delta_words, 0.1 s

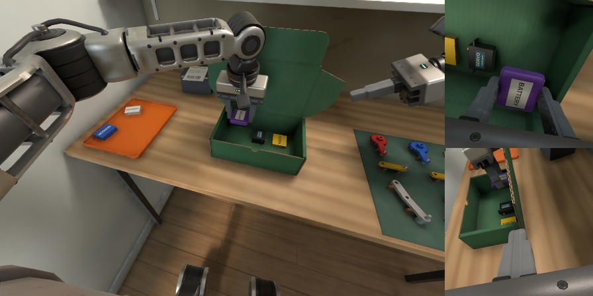R 315 228 365, -81 53 24, 28 0 96, 0. L 50 310 395, 5 99 16, -96 0 27, 49. Base. Head 9 49. Camera 391, 0 75 66, 100 0 0

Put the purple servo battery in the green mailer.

R right 0 tipaway 0 L right 1 down 42 tipaway 0 close 17 B500500500 E499499
